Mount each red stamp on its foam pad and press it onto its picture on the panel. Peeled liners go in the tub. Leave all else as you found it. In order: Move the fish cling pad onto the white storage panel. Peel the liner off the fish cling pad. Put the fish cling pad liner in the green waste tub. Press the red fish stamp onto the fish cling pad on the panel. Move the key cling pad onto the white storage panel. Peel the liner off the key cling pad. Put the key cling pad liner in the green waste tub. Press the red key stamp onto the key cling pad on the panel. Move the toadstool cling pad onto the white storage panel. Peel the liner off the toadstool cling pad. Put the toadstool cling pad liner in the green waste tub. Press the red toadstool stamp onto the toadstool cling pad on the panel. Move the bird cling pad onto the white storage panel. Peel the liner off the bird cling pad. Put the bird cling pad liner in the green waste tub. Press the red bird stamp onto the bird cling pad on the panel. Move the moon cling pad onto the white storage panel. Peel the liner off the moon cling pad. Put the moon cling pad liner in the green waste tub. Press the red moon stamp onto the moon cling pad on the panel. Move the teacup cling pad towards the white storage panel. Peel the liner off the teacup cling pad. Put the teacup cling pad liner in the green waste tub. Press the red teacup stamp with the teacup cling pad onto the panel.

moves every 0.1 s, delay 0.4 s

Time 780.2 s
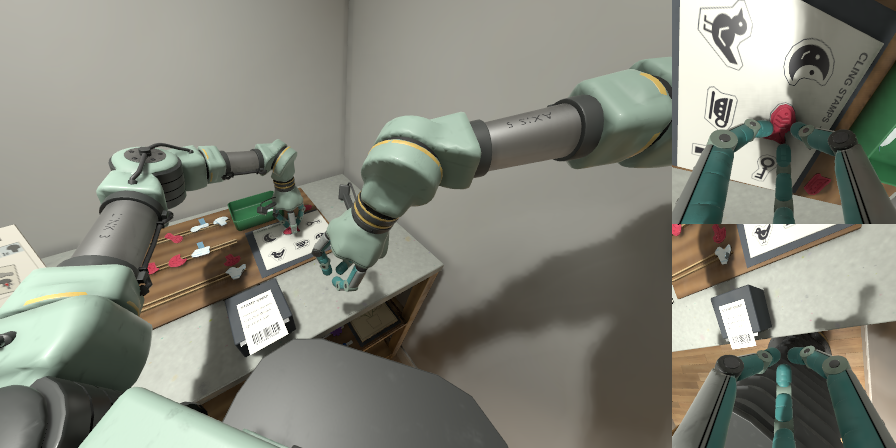C543 R499588311468595508592533477011t500486647i512507647m488507647e584515292 L462630389500600500402500519024t500518647i519488647m483490647e418554335

L501504497t500501499i497502498m501501499
L502503497t500506500i502500499m496498500
Lt500507500i503499500m495497500
L501501496t500507501m495496501
L501498496t500507501i503498501
L500495497i501499500m499499500
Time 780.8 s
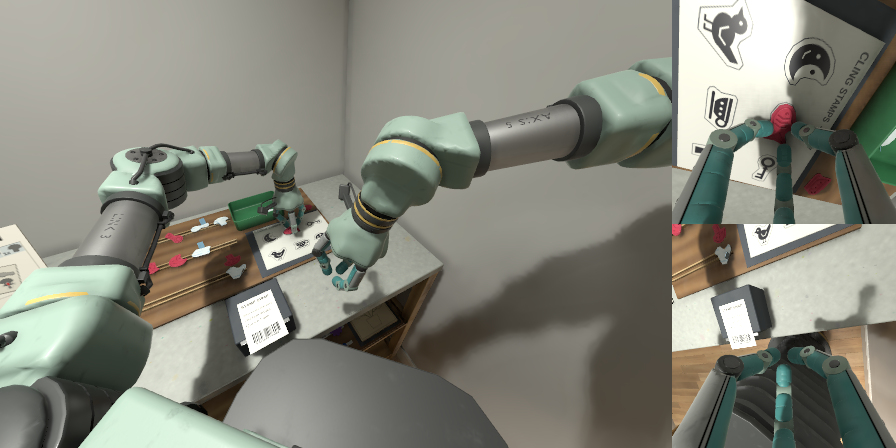C542 R499588311469595508592533477011t500486647i512507647m488507647e584515293 L463630389500600500402500519024t500518647i519489647m483490646e419554336

L500492498t500505501
L500488498t500501501
L500482498t500498500
L498477498t500496500i497502500m503502500
L492470499t500488499i490506500m510506500
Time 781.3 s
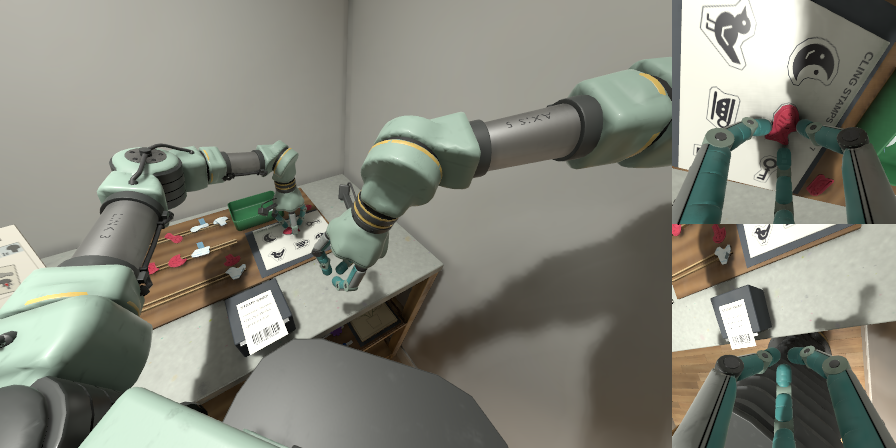C543 R499588311469595508592533477011t500486647i512507647m488507647e584515292 L463630388500600500402500519035t500526646i522487647m478487647e418554335

L482467499500499500500t500497499i497502499m503502499
L465471501500497500500t500493498i492504497m508504497
L449480501500495500500t500496500i496502500m504502500
L435490502500493501500t500497501i498501501m502501501
L429495502500492501500t500498501i499501502m501501502
